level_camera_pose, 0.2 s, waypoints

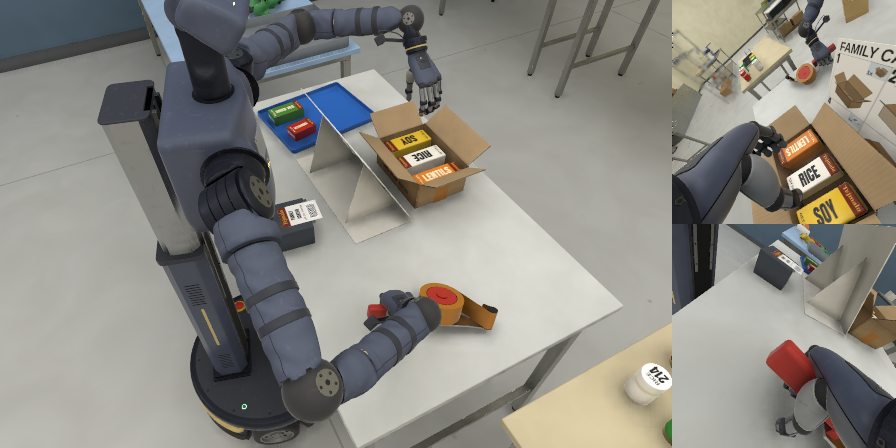R 97 1011 574, -9 100 -3, -24 1 97, 9, tips -2 8 123, 20 34 75, 5 30 76, -8 23 76, -19 30 90. L 208 760 1133, -3 100 1, -41 -2 91, 64, tips 15 -7 124, 21 -86 125, 4 -86 125, -13 -86 122, -28 -89 109. Base. Camera 1024, -2 75 67, 100 3 0
R524753393491600497476501597009t500500500i500500500m500500500r500500500l500500500 L552690533497600501459498591064t500500500i500500500m500500500r500500500l500500500 B500500500

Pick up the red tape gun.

R524749394491600498476500597008t500502500i500501497m500501496r500499495l503501500 Lt500501500i500499500m500499500
